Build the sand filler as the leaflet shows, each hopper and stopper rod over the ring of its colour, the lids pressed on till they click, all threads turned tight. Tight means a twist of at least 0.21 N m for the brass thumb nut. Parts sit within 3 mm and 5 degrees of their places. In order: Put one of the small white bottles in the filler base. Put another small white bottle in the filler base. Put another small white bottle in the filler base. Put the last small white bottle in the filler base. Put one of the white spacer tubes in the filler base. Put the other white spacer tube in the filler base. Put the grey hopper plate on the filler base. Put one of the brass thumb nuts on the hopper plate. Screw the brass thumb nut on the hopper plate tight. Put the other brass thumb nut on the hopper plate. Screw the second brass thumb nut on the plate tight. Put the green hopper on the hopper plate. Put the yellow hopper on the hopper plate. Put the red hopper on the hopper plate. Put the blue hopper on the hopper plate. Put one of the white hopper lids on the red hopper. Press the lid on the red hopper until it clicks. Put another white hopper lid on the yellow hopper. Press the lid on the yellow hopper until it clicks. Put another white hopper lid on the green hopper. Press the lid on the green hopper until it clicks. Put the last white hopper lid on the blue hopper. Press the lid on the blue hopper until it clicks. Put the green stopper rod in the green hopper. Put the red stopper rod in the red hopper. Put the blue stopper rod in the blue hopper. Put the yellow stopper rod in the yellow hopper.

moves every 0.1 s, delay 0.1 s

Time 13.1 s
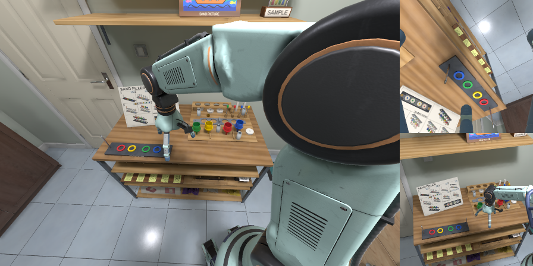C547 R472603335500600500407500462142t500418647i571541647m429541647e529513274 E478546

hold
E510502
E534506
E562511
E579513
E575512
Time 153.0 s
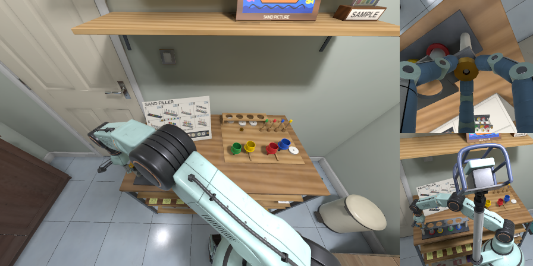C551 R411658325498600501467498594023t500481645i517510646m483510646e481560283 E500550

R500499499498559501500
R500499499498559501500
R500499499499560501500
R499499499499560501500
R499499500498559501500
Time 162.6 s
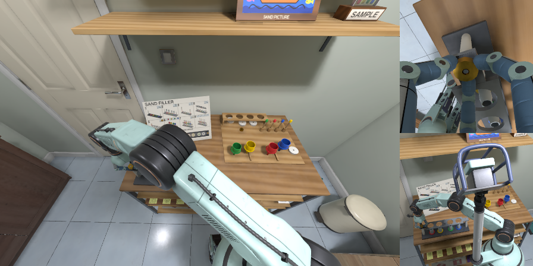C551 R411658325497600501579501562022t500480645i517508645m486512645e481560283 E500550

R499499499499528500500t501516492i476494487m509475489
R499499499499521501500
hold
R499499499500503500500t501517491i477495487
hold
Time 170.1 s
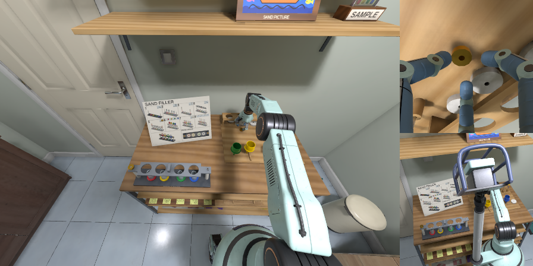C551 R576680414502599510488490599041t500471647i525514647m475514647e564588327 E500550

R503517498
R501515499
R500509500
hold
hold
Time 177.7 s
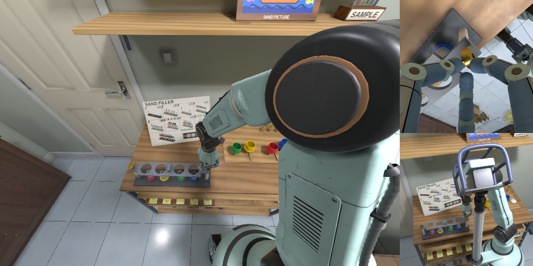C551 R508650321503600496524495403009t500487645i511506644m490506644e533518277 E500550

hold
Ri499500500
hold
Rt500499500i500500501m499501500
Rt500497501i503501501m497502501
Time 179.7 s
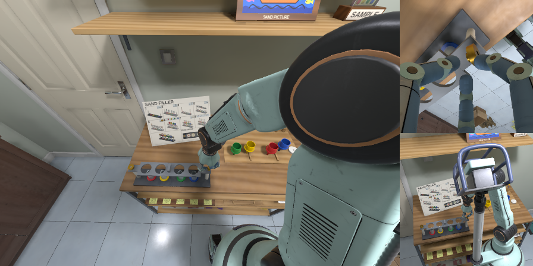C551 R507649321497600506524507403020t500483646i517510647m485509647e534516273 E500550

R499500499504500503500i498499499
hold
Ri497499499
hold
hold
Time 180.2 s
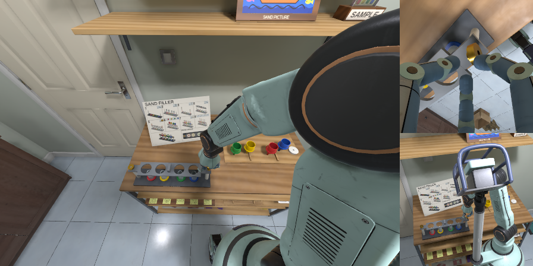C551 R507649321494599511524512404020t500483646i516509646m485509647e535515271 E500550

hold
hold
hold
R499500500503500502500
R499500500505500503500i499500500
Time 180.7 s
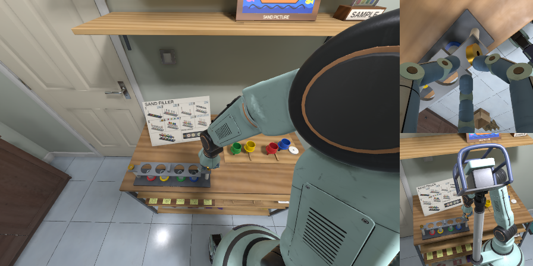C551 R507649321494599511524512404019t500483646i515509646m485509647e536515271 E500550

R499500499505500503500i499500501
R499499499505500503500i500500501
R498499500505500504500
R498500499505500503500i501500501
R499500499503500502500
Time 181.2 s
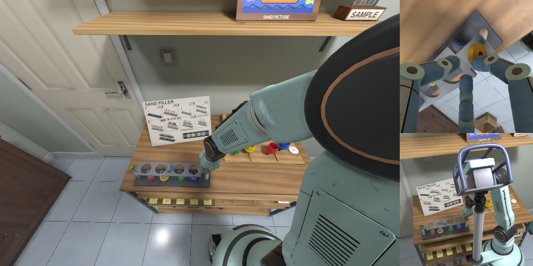C551 R506648321488597521523523405018t500483646i514508646m485509647e537514268 E500550

R500500500i501501501
hold
Ri501501500
hold
hold
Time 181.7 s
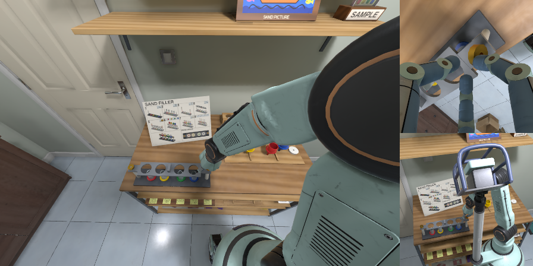C551 R506648321487597522523525406019t500483646i515509647m485509647e537513267 E500550

hold
hold
R501502500
R503504499
R503505499499500499500
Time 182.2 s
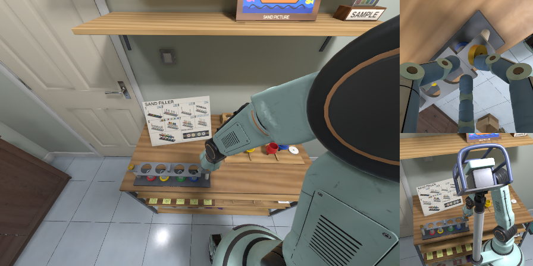C551 R506649321487597522523525406020t500483646i516509647m485509647e537514268 E500550

R502504500497500498500
R501504500496500497500
R502503500496500498500
R501502500
Ri499499499
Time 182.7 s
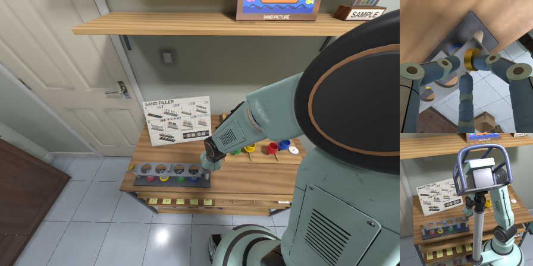C551 R508651321490598517523519405020t500483646i516509647m485509647e536515270 E500550

R500500500
hold
hold
R500502501497503497500
R500503502494506494500
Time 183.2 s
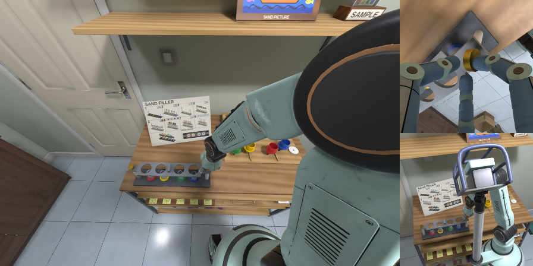C551 R508651321490598517523518404019t500483646i515509646m485509647e536515270 E500550

R500504502493507493500
R500503502493507493500
R500503502493507493500i501500501
R500504502493506493500
R500504502493506493500
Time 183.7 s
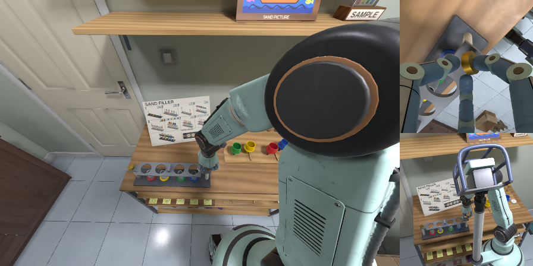C551 R508653321504600504512503401020t500483646i516509647m485509647e532518276 E500550

R500504502494507493500
R500503502494507493500
R500502501494506494500i499500499
R500501501496504497500
Ri498500499
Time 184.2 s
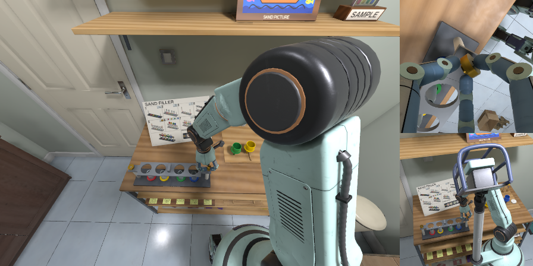C551 R509654322516598491500491400020t500483646i516509647m485509647e527523282 E500550

hold
hold
Rt500502500i497498499m503499499
R501500499t500505498i493496497m507496497
Rt500506497i492495496m508496496
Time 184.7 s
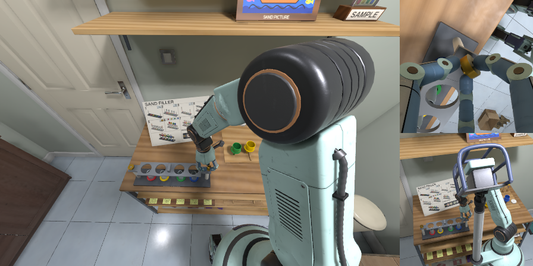C551 R509655322516598491499491400018t500483646i515509646m486508646e527523283 E500550

Rt500503499i495497498m504498498
Rt500503499m504498498
hold
hold
R501495500i495497498
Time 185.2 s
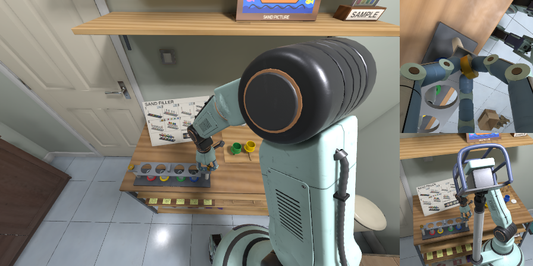C551 R509655321516598491499491400014t500485646i513508646m488507645e527523283 E500550

R501490499m505498498
R501487499
R500487500t500504498
R500491500
Ri495497497
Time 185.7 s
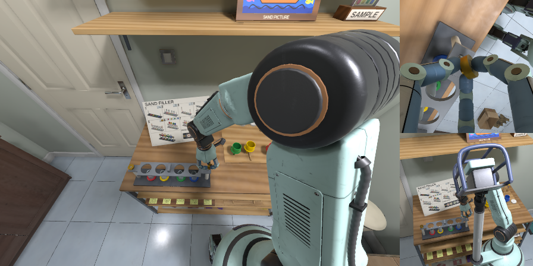C551 R509649321516598491499491400014t500485646i513508646m488507645e529521279 E500550

R500500500t500504498i494496497m506497497
Rt500505498
R500499501m507496497
R501494503500500499500
R503491506499500498500
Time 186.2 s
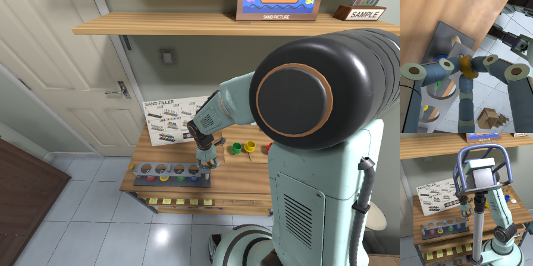C551 R509648322516598491499491400013t500485646i513507646m488507645e529521279 E500550

R507500514498500497500
R511515523497500496500
R515528533497500494500
R517535539496500493500
R518542542496501492500
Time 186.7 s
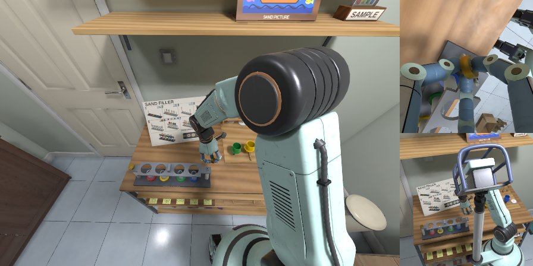C551 R515655333524596486498486401013t500485646i513507646m488507646e528527288 E500550

R518545540496501492500
R514547530498500494500
R508547517
R504539508
R501527502
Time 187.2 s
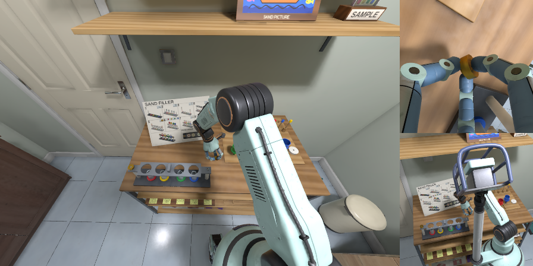C551 R523679348533592480495480402013t500485646i513507646m488507646e524551310 E500550

R500513500
R499505500500500500500
hold
hold
R500505500
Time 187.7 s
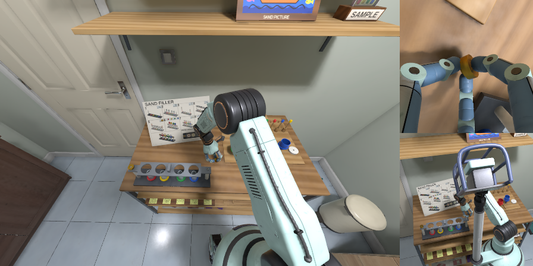C551 R523685349533592480496481402013t500485646i513507646m488507646e523557313 E500550

R500509500
R500509500
R500507500
hold
hold
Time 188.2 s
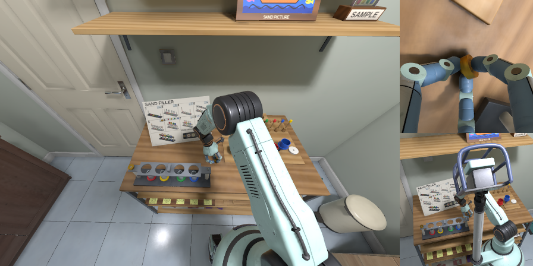C551 R523688349533592480496481402013t500485646i513507646m488507646e522559314 E500550

hold
Rt500502499i497499499m503498498
Rt500499500i499500500m501500500
Rt500498500i502501500m498501500
Rt500496500i504502500m496502500
Rt500489500i510505500m490506500
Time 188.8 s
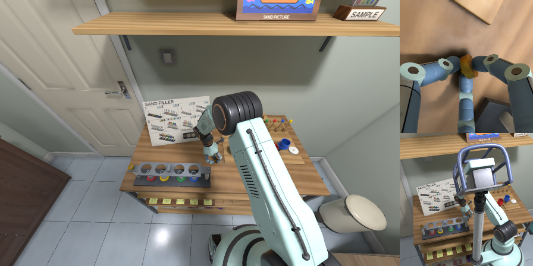C551 R523688349533592480496481402015t500484646i514508646m487507646e522559314 E500550

Rt500487500i512507500m487508500
Ri509505501m490506501
hold
hold
Rt500500501
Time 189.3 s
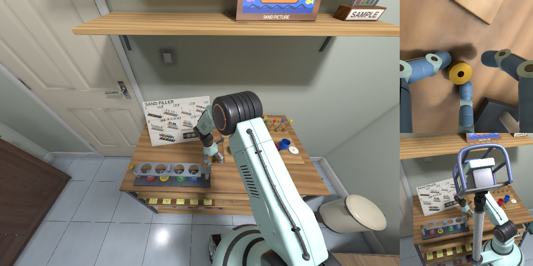C551 R523688349533592480496481402043t500470646i525514647m475514646e522559314 E500550

Ri500501500m499501500
hold
Rm500501500
R501500499t500499500
R501499499
R500499500
hold
R500499500
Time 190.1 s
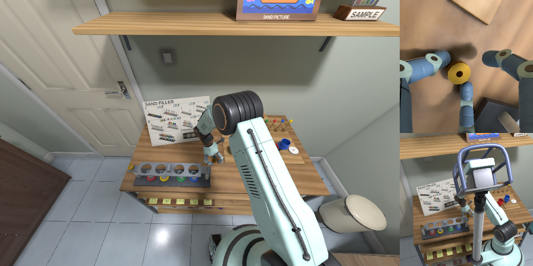C551 R523688349533592480496481402044t500470647i526515647m474515647e522559314 E500550

hold
R500499500
R500497500
R500494500
R500490500
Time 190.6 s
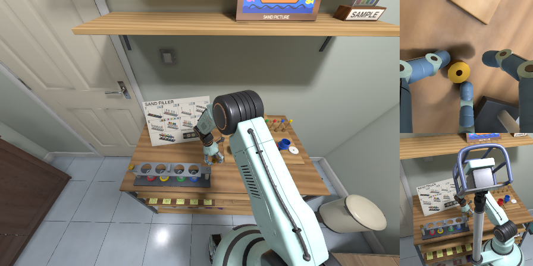C551 R523687349533592480496481402044t500470647i526515647m474515647e522558314 E500550

R500487500
R500488500
hold
hold
hold
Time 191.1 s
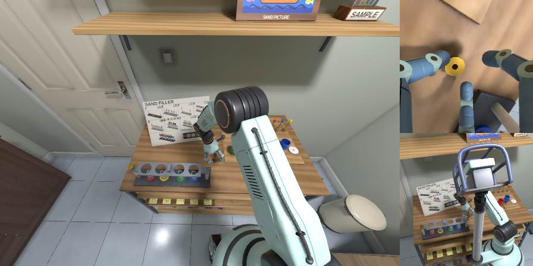C551 R523682349533593480496481402044t500470647i526515647m474515647e523555312 E500550

hold
R500499500502502503500t500503499i497498499m503498499
R499497500505505507500t500506498i492495497m507496497
R500495500508509512500t500502499i497498499m502498499
R500496500511512515500t500499501i502501501m499500501
R499497500512513516500
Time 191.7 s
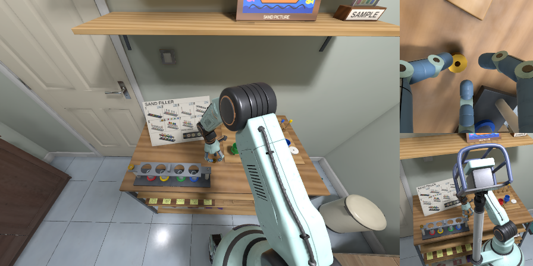C551 R522681349522596485490487401034t500474645i521512645m478513645e527550310 E500550

R499498500512512514500
R499503501508508509500
R499507501504504504500
R499506500
R500502500
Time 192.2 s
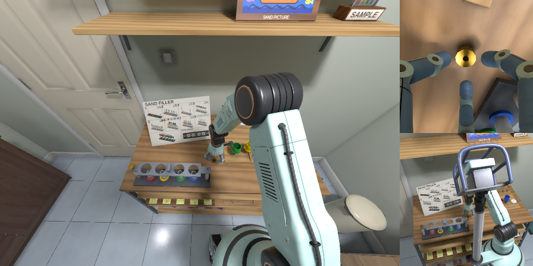C551 R521682350501600500474500403041t500471647i525514647m476514647e533544307 E500550

hold
R500500500
R500502500
R500508500500500501500
R500514500
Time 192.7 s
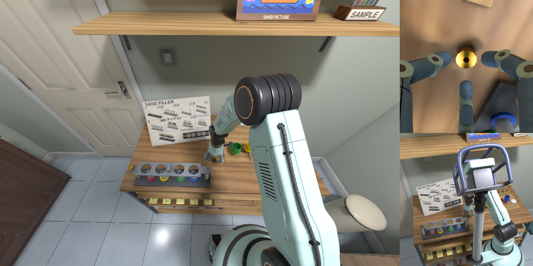C551 R521683350501600500474500403041t500471647i525514647m476514647e533545308 E500550

R500516500
R500514500
R500508500
hold
R500500500
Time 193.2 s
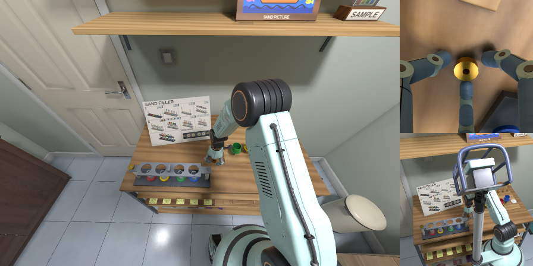C551 R521689349500600500474500403041t500471647i525514647m476514647e533549311 E500550

Rt500507500i494497500m505497500
Rt500513500i489494500m510494500
Rt500508500i494496500m506497500
Rt500505498i494496497m506497498
Rt500505497i492495496m507496496
Rt500507497i491495496m509495496
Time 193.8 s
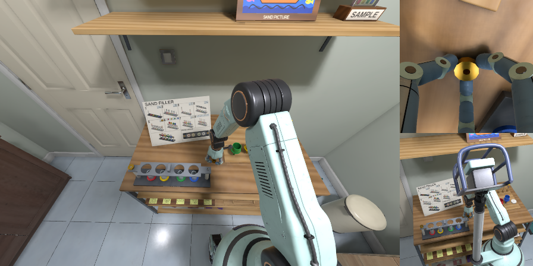C551 R521689350500600500474500403026t500480647i519511647m482511647e533549311 E500550

Rm508495497
hold
Rt500506498
Ri493495497
hold
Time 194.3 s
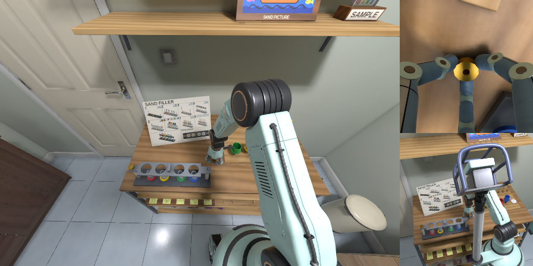C551 R521689350500600500474500403024t500480647i517511646m483510647e533549311 E500550

R500498500
R500489500
R500476499
R498461496
R496450490500499500500
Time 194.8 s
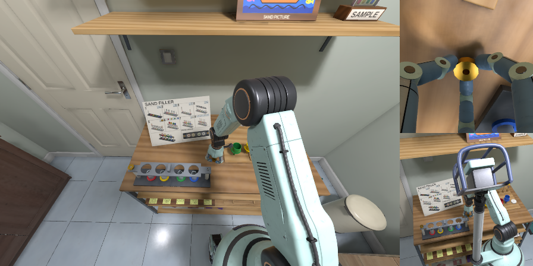C551 R521684349500600500474500403024t500480647i518510647m483510646e533545308 E500550

R491446479500490500500
R486448467500481500500
R482452458499476500500m505494497
R481457456499476500500
R483463461499479500500
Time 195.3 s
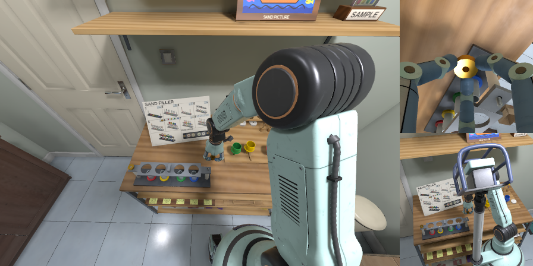C551 R515657336500600501497501400024t500479647i517511646m484510646e534524287 E500550

R486471468499483500500
R490488479499489500500i495494497
R495503489499494500500
hold
R499502499
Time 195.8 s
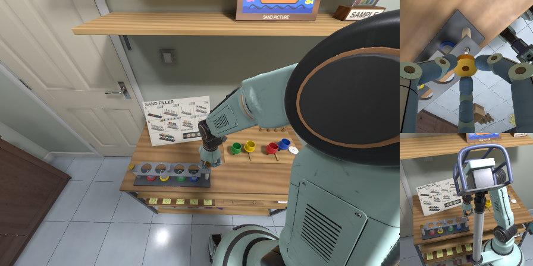C551 R509646322500600500524500403024t500479647i517510646m483509646e535516273 E500550

hold
R500500500
R500501501
R500506500499500501500i496494498m504494498
R500511500498500502500
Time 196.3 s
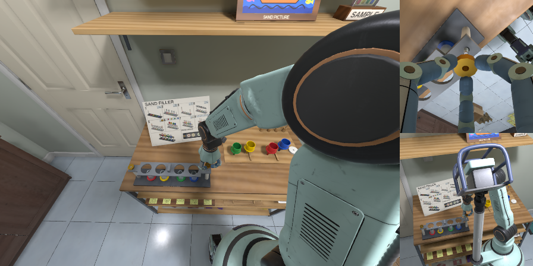C551 R508647321500600500524500403024t500479647i517510646m483509646e535516273 E500550

R500513500
R500512500499500501500
R500510499
R500507500
hold
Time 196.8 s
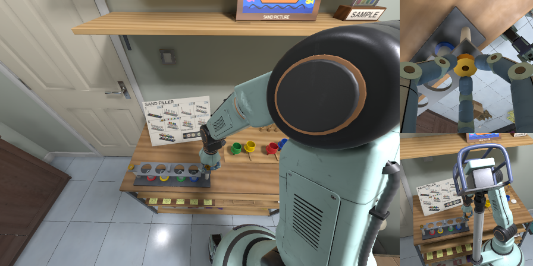C551 R508653321497600497524498403024t500479647i517510647m483509647e534519278 E500550

hold
hold
R500503500
R500505500
R500504500
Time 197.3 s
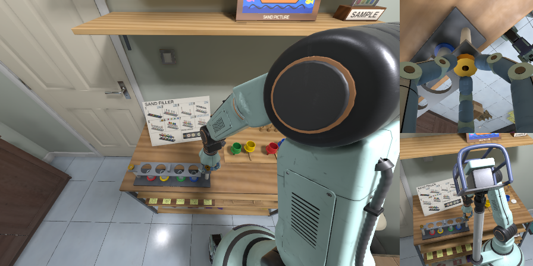C551 R508654321497600498524498403024t500479647i517510647m483509647e533519279 E500550

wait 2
Rt500504498i498497499m502498499
Rt500501500i499500500m500500501
Rt500498500i502501500m498501500
Rt500496500i504502500m496502500
Rt500494499i506503499m494503499
Rm494504500
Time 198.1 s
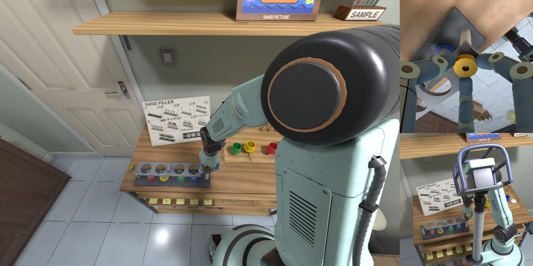C551 R508655321497600498524498403030t500476647i520511647m481510647e533520279 E500550

Rt500498500i503502500m497503500
hold
Rt500501500
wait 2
R500502501
R500504501t500506500i495497500m505497500
R500503501t500512500i490494500m510494500
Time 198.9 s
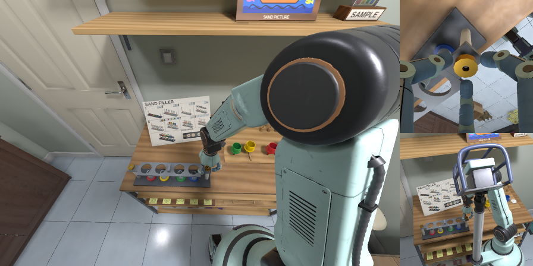C551 R508656321497600498524498403038t500473647i524514647m477513647e533520280 E500550

Rt500502499i498498499m502499499
Rt500506498i492495497m508495497
Rt500510495i487492493m513492493
Rt500513494i483490491m516490491
R500500500500504500500m515491492
R500500500499523499500i485491492
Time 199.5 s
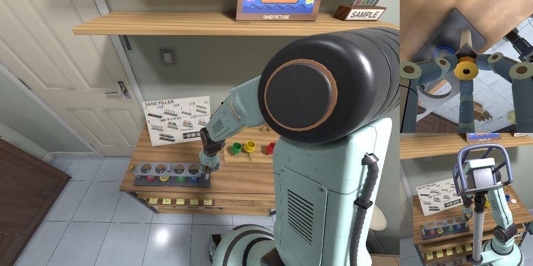C551 R508656321497600498524498403024t500480646i517510646m483510646e532521280 E500550

R500500500498544499500
R500500500499553499500
R500500500499555498500
R500500500498555498500
R500500500498556498500
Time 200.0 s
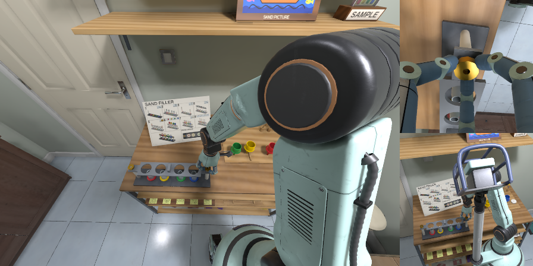C551 R508657321497600498451497413023t500481646i517510646m484510646e532521280 E500550

R500500500498555498500
R500500500499555498500
R500500500499555499500
R500500499498556499500m513490493
R500500499498557499500
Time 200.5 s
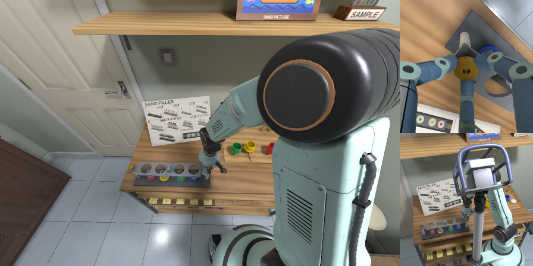C551 R508657322498600498400498497023t500480646i518510646m484510645e532521281 E500550

R500500499498556498500
R500500499498556498500
R500500499498556498500
R500500499499556498500
R499500499499556499500
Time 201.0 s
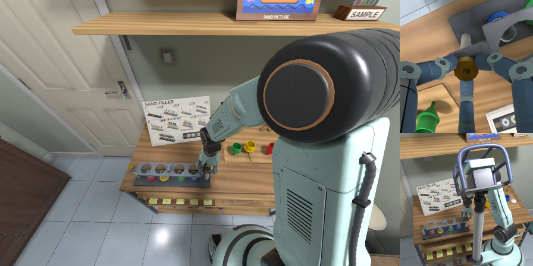C551 R509657321498600497448501585023t500480646i517510646m484510645e532521281 E500550

R499500499498557499500
R500500500498556499500
R499500500499556498500
R499500499499555498500
R499500500498556499500
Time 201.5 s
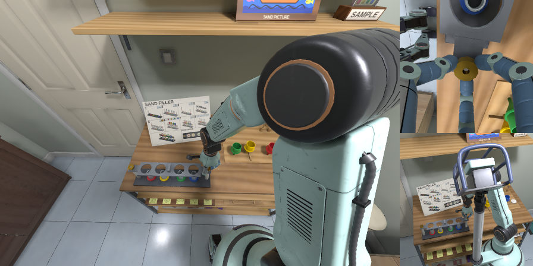C551 R509657321498600497548503588023t500480646i517510646m484510645e532521281 E500550

R499500500498556499500
R499500500499555499500
R499500500499556498500
R499500500499556498500
R499500500499556499500t500512495m513489493
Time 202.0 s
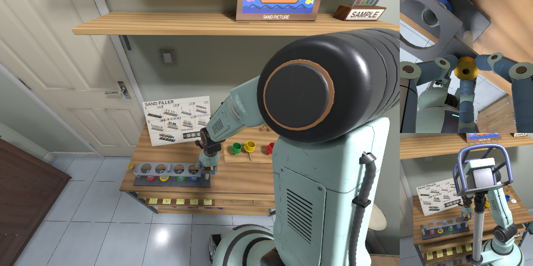C551 R509657321498600497600502503023t500480646i517510646m484510646e532521281 E500550

R499500500499557499500
R499500501499553499500t500509497i489493495m510492495
R499500501499532499500t500503499i496498499m504498499
Rt500499500i501500500m499501500
R500500500500502500500t500497500i503502500m497502500
